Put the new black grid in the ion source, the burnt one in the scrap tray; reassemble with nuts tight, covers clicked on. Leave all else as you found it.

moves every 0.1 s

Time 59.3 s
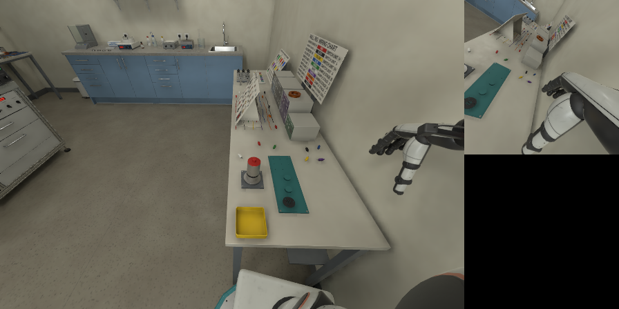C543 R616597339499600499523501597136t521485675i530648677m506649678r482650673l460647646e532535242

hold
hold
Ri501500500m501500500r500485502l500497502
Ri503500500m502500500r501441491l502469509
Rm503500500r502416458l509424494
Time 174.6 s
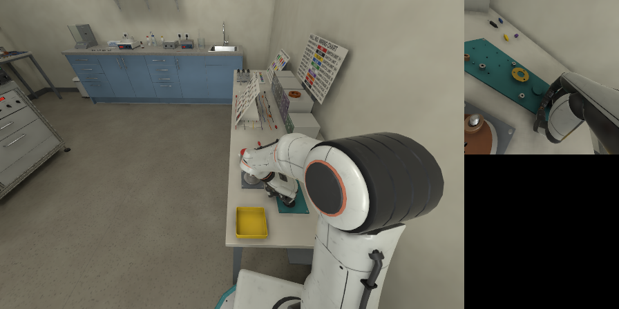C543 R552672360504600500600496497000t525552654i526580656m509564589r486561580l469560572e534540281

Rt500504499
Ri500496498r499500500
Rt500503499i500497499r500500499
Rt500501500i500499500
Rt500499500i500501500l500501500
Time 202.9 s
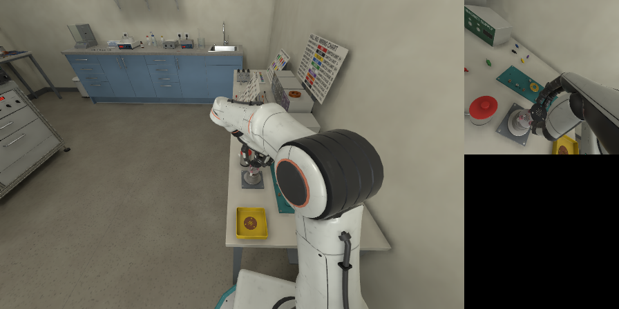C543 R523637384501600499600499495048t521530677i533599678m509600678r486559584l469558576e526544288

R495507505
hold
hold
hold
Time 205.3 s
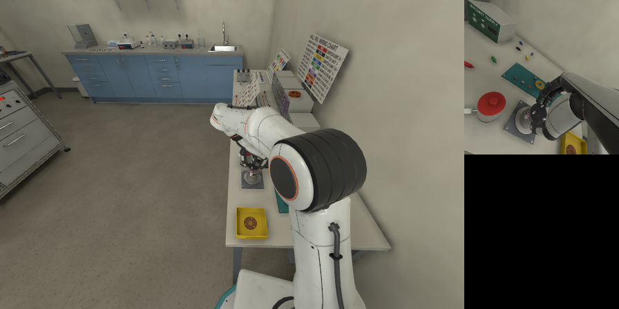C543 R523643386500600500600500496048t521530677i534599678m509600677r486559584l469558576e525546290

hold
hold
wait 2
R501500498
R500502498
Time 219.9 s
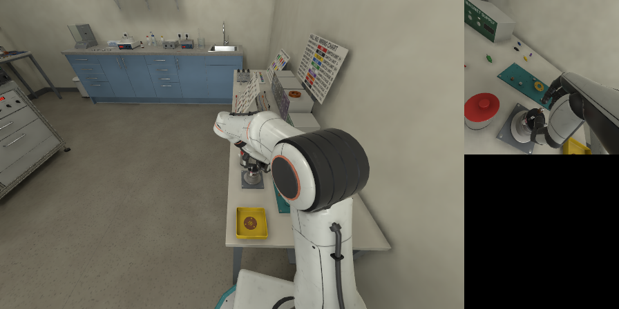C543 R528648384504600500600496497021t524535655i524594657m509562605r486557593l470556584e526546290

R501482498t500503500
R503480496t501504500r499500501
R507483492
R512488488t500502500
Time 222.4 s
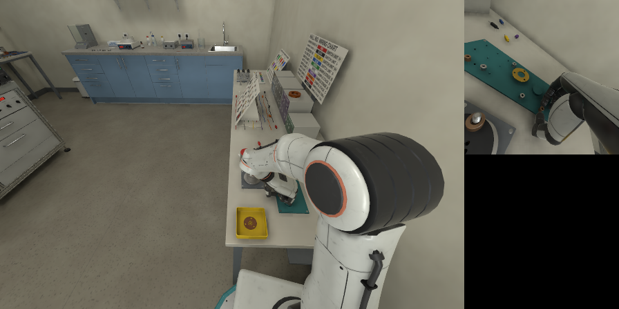C543 R552671360504600500600496497007t524545655i525585657m509562605r486557594l470555585e534540281

Rt500503500i500495500
Rt500504500i500495500
Rt500504500i501495500
Rt500504500i501495500
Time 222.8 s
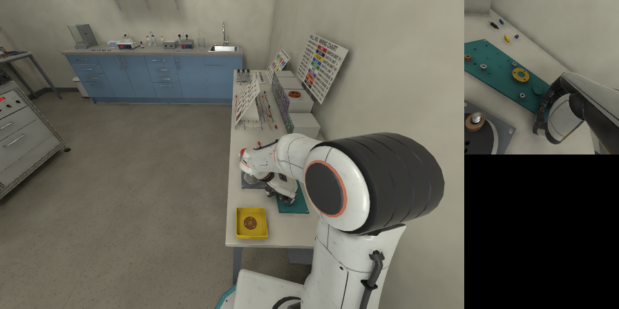C543 R552671360504600500600496497000t524549655i526580656m509562605r486557594l470555585e534540281

Rt500504500i501495500
Rt500500499i500499499r500500499
R501501499t500503498i500498498m500500497r500500497l500501497
Rt501505497i501496497m500499495r500500496l501500496
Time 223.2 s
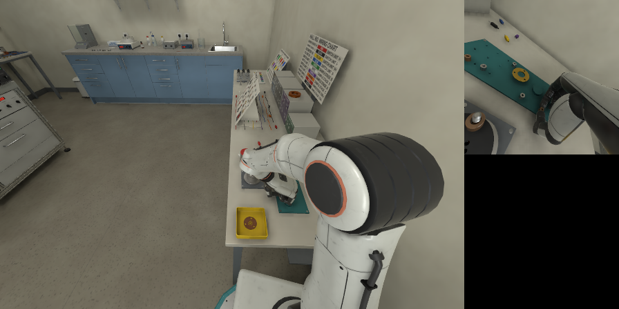C543 R552672360504600500600496497000t524549654i526578656m509562604r486557592l470556583e534540281

Rr500500496l501501496
Rt501506498i501494498m500500495r500500496l501501496
R500496499m500500495r500500496l501501496
R500490499t501506498r500501496
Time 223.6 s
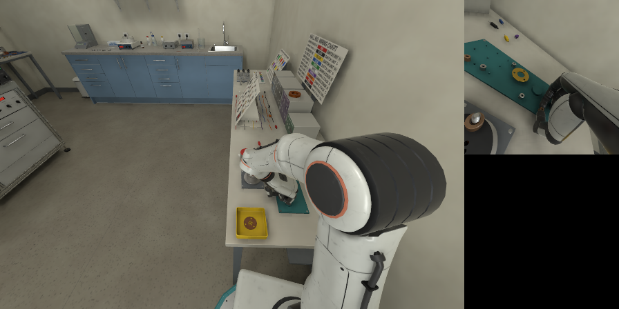C543 R552671360504600500600496497000t524550654i527578656m509561597r486557587l470557578e534540280

R498482501500502500500m500500496r500501496l500501497
R495475503500505500500m500500496r500501496l500501497
R491467505500509500500
R488458507500512500500m500501496r500501497l500501497
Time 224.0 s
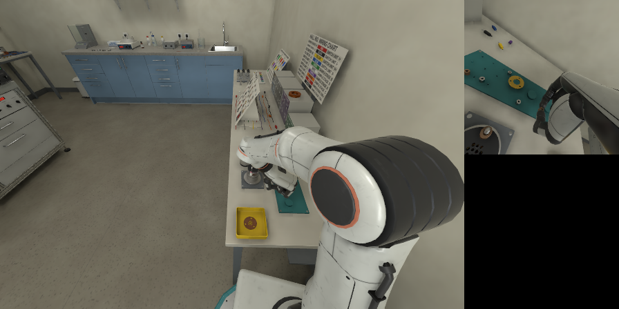C543 R549658362505600500599496487000t525550654i527578656m509561593r486558583l469558575e534539277

R482455511499513500500
R475457515499515501500m500502498r500502498l500501498
R468468519499516501500m500502498r499502498
R460480524499516500500
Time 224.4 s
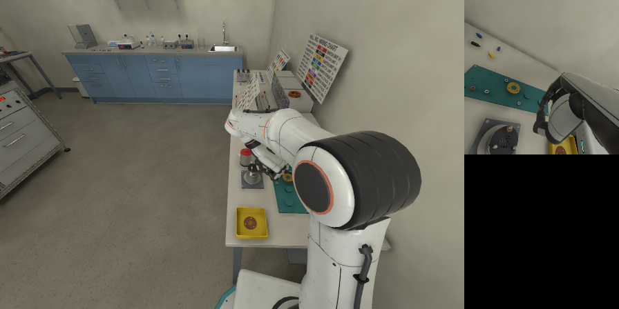C543 R536642370504600499594496465000t525550654i526578656m509564589r486560580l469559573e531541283

R458492525499515500500
R462499523500514501500
R470503518500511501500
R480505513500506501500
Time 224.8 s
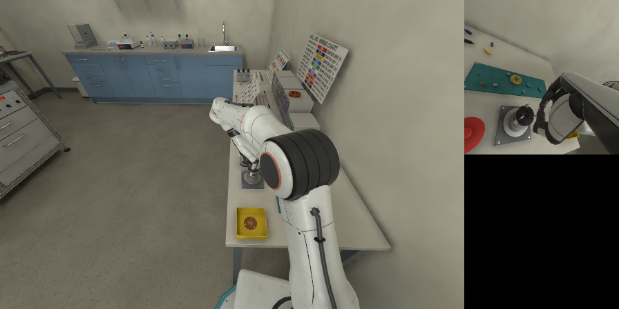C543 R521641379505600497585494448000t525550654i526578656m509564589r485560580l469559573e523551298

R489504507
R496502502
R500500499501500501500
R501499499
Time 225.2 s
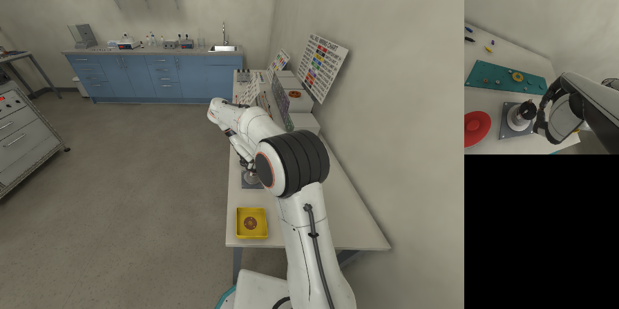C543 R519643380504600497585495448000t525550654i526578656m509564589r485560580l469559573e521553301

hold
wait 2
R501500498
R503501498
R504501498
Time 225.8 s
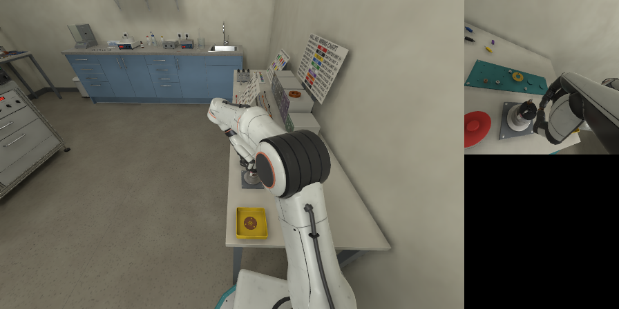C543 R519643380504600498585495448000t525550654i526578656m509564589r485560580l469559573e522553301

R502501498
R501501498
R501501499
R501501499
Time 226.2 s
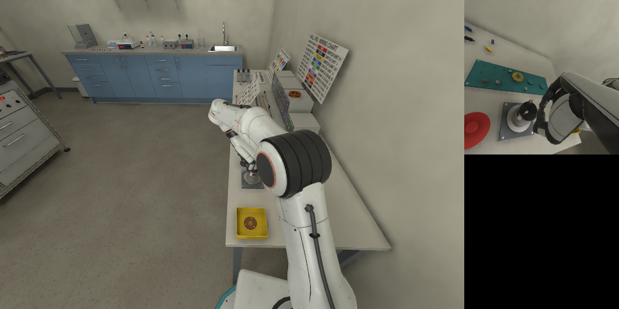C543 R520644380504600498585495448000t525550654i526578656m509564589r485560580l469559573e522553301

hold
R500501499
R500503499
R501504499
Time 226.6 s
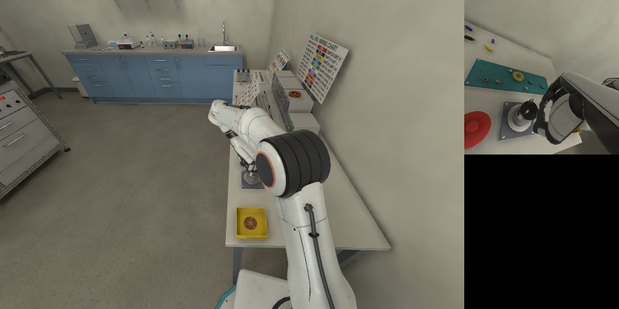C543 R520645380504600498585495448000t525550654i526578656m509564589r485560580l469559573e522553301

R501504499
R501503499
R501504499
R501504498
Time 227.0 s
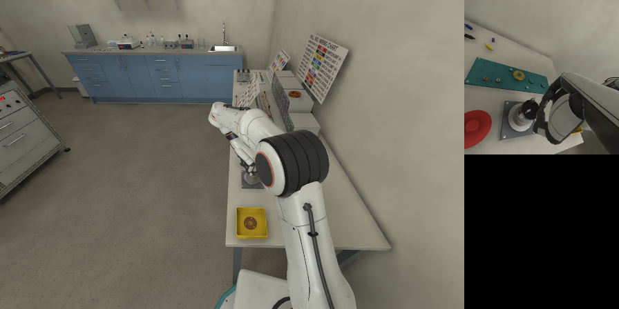C543 R520647380504600498585495448000t525550654i526578656m509564589r485560580l469559573e521554301

R501504498
R501504499
R501504499
R501503499
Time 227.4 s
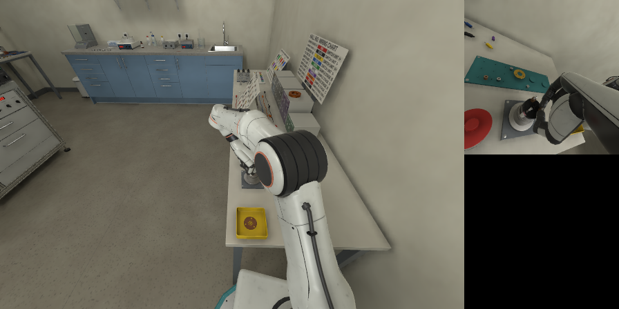C543 R520649380504600498585495448000t525550654i527578656m509564589r485560580l469559573e521554302

hold
hold
hold
Rt501503499i501497498
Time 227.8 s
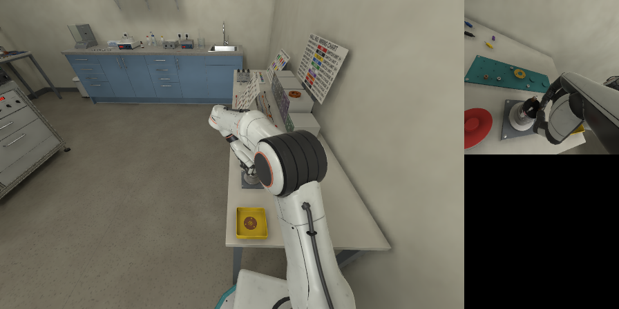C543 R520650380504600498585495448000t525550654i527578656m509564589r485560580l469559573e521554302

R501498499t500500499i500499500
Rt500499500i500501500
Rt500498500i500502500
Rt500498500i500503500
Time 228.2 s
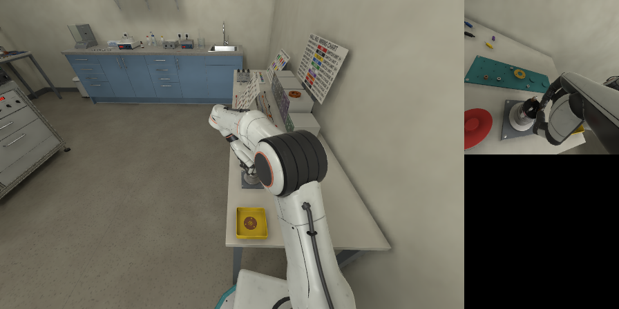C543 R520649380504600498585495448002t524548654i527579656m509564589r485560580l469559573e521554302

Rt500497500i499503500
Rt500492500i498510500m500498506r500500504l501498503
Rt500491501i498512500m500497510r500498505l501496505
Rt500494501m499498512r501496507l501497508
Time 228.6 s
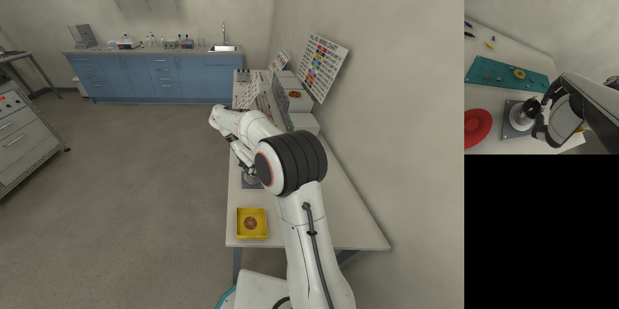C543 R520649380504600498585495448015t524540655i525590656m509561596r486558584l469556576e521554302

Rt500498500m499500509r500498508l500499504
Rm500501506l501500503
Rt500501500r500501505l501500502
Rm500500502r500500503l501499503
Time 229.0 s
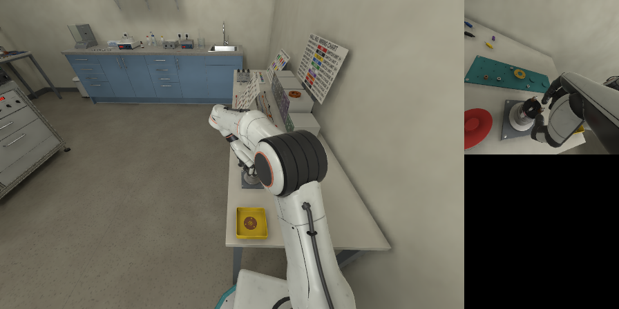C543 R520649380504600498585495448017t524539655i524593657m509562604r486557592l470555581e521554302

Rm500500502r500500503l500500503
hold
Rl500500502
R500496499
R500490498l501500501
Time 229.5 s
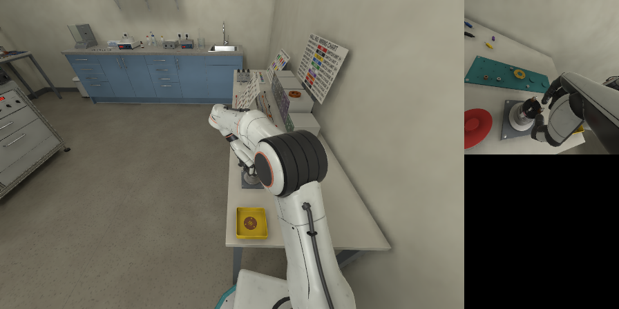C543 R520648380504600498585495448016t524540655i524593657m509562606r486557594l469555585e521554302

R501484499
R503481500
R505483503500499500500
R509487507500498500500
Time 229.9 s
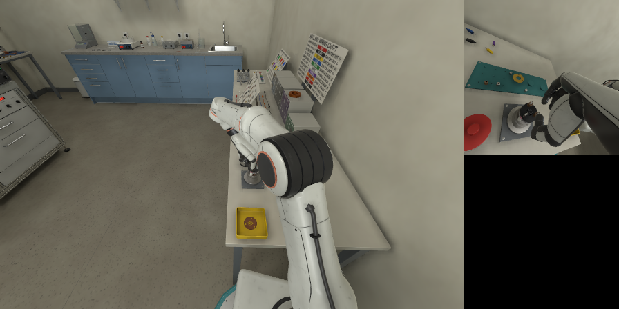C543 R521641381504600498586496449016t524540655i524593657m509562606r486557594l470555585e522553300

R515491514500495500500
R523494522500492500500
R530498529500489500500
R536501535501488500500
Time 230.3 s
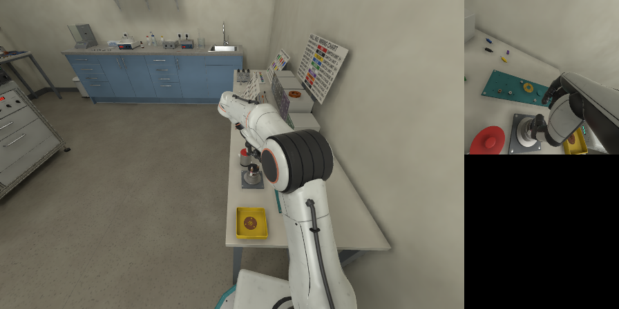C543 R532640392504600497592496461016t524540655i524593657m509562606r486557594l470555585e525555304

R537509536501487500500
R537519535501486499500
R532529531502486499500
R528537528502486500500
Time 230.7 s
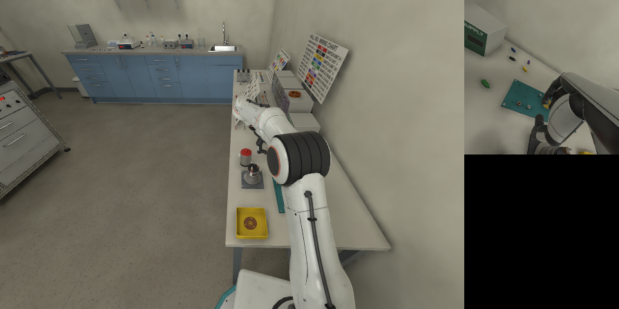C543 R547650407504600497598496480016t524540655i524593657m509562606r486557594l470555585e529560311

R522539523502487500500
R518537518503489500500
R513529512503492500500
R510520508502494499500
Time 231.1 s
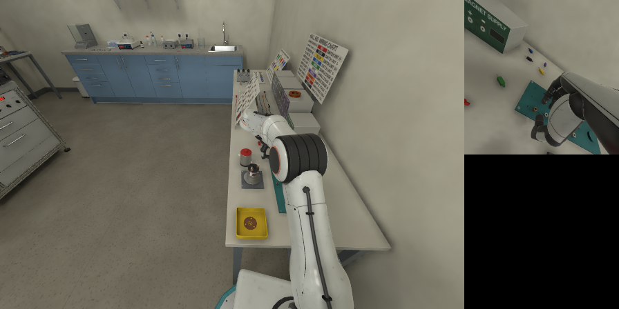C543 R554665414504600498600496495016t524540655i524593657m509562606r486557594l470555585e531565315

R505512504
R502505501502499500500
hold
hold
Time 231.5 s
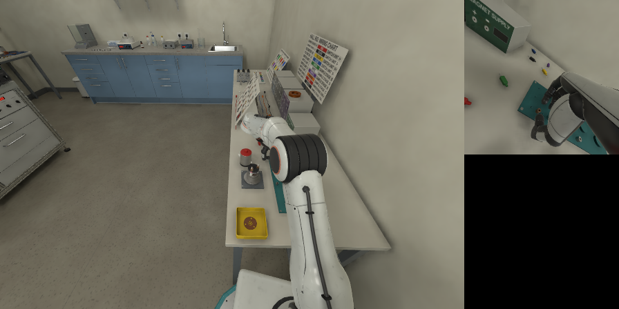C543 R555667416504600500600496497016t524540655i524593657m509562606r486557594l470555585e532565316

hold
R501505499t500503500i500497500
R502510499t500505500i500495500
R502511499
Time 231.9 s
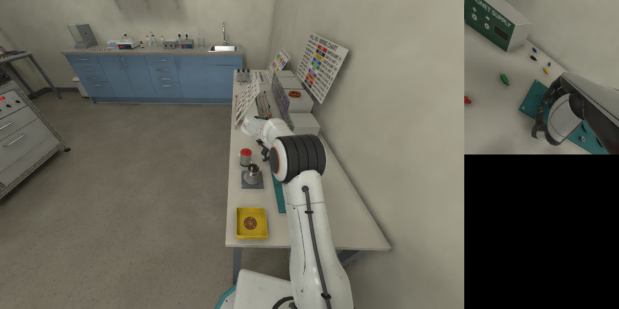C543 R555670416504600500600496497011t524543655i525590657m509562606r486557594l470555585e532566317

R501507498t500503500i501495500
Rt500502500i501495500
Ri501495500
Rt500502500i500495500
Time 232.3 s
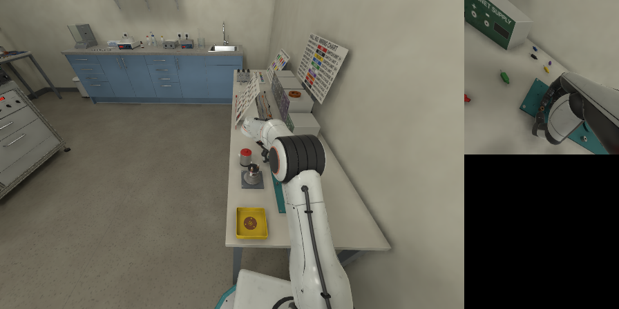C543 R555672415504600500600496497006t524546655i526584657m509562606r486557594l470555585e532566317

Rt500503500i500495500
Rt500504500i500495500
Rt500504500i501495500
Rt500504500i501495500
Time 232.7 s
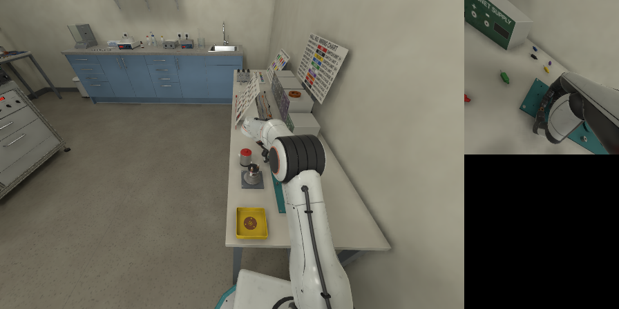C543 R555672415504600500600496497000t524550655i526579657m509562606r486557594l470555585e532566317

Rt500500499i500499499
R501500499t500503498i500497498m500500498r500500498l500500498
Rt501505496i501495496m500499495r500500496l501500496
Rt501506497i501494497r500500496
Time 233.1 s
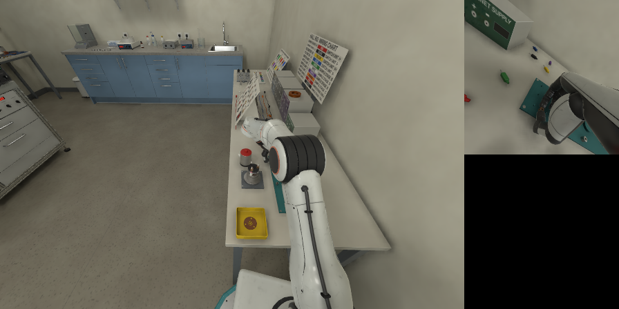C543 R555672415504600500600496497000t524550654i526578656m509561602r486557591l470555582e532567317

Rt501507497i501493497m500500495r500500496l501501496
Rt501506498m500500495r500500496l501501496
Rr500500496
Ri501494497m500500496r500501496l500501497
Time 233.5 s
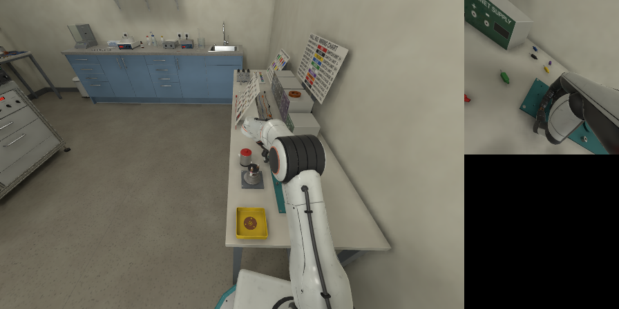C543 R555672415504600500600496497000t524550654i526578656m509561597r486557587l470556578e532567317

Rm500500496r500501496l500501497
hold
R500498499m500500496r499501496l500501497
R500492499
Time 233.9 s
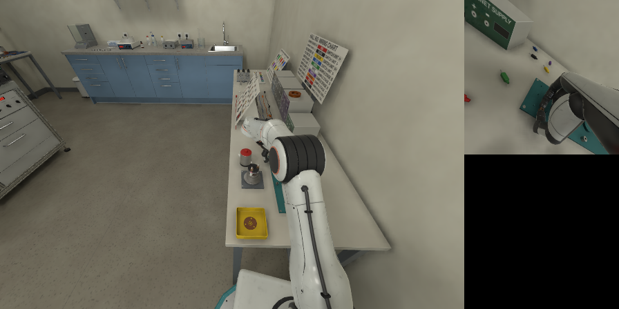C543 R555671415504600500600496497000t524551654i526578656m510561592r486558582l470558574e532566317

R499485498500499500500m500501497r499501497l500501498
R495478494500496500500
R489473490500493500500m500502498r500502499l500501499
R484464486500490500500
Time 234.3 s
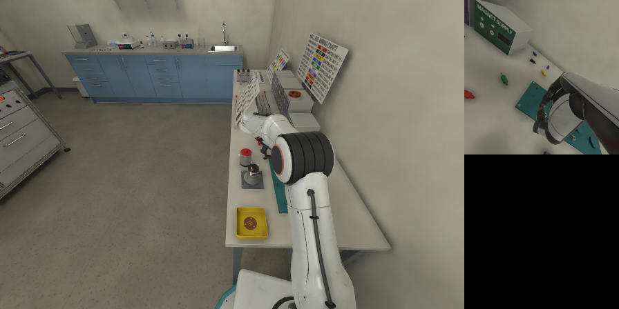C543 R551661413504600501600496505000t524551654i526578656m510563589r486559580l469559572e531561312

R480458483499488500500
R474456478500486500500r500502499
R468460474500484500500
R463470470499484500500
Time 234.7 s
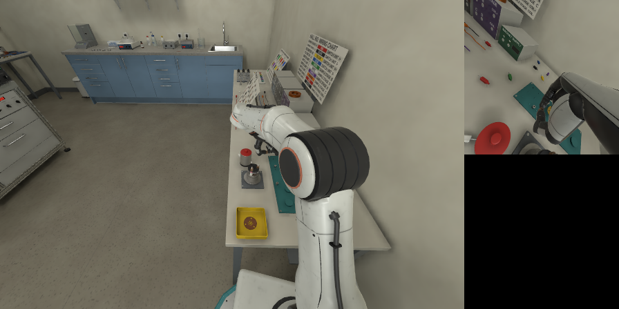C543 R539644404505600502596495527000t524551654i526578656m510564589r486561579l469559572e530548295

R460483468499485500500
R461493469499486500500
R467499473499488501500
R476503480499492501500
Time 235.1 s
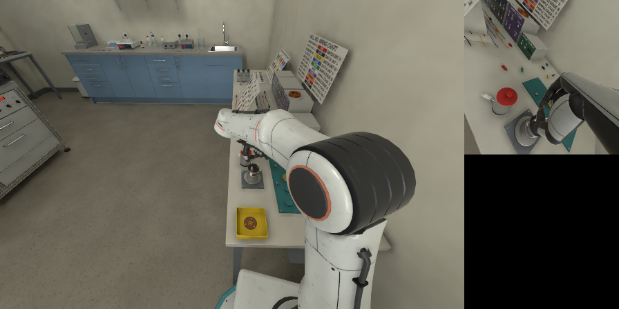C543 R523641391505600502589495546000t524551654i526578656m510564589r486561579l469559572e529541281

R485505487499496501500
R493503494
hold
hold
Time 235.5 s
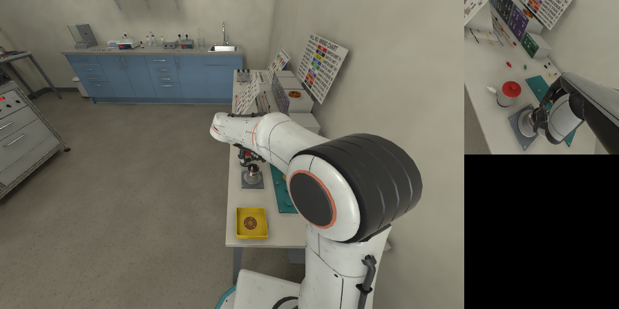C543 R520642389504600502588495548000t524551654i526578656m510564589r486561579l469559572e528540279

hold
hold
R502500499
R504501500
R504502501
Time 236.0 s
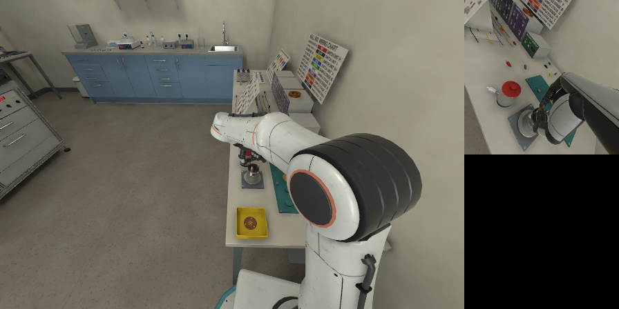C543 R521643389504600501588496547000t524551654i526578656m510564589r486561579l469559572e529540280

R502502500
R501501499
R501501499501500500500
R501501499
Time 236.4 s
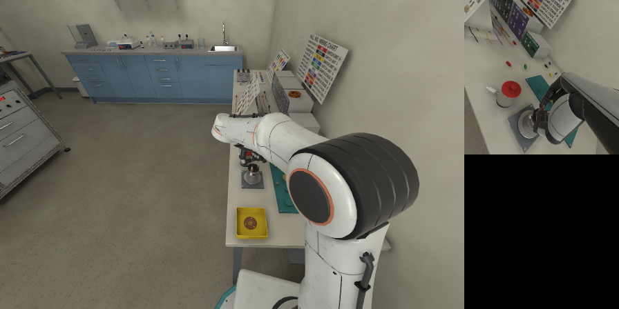C543 R521644390504600502588496547000t524551654i526578656m510564589r486561579l469559572e528540280

hold
R501501499
R501503499
R501504499
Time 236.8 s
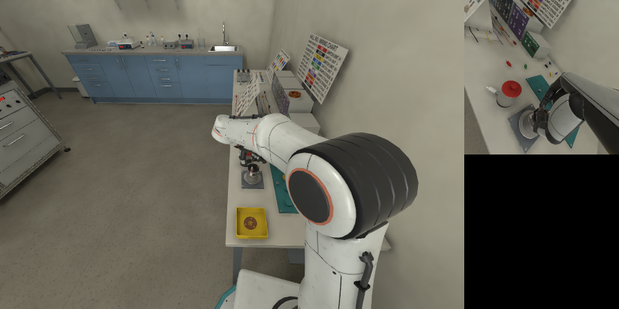C543 R521645390504600502588496547000t524551654i526578656m510564589r486561579l469559572e528540280

R501504499
R501504498
R501504498
R501503499
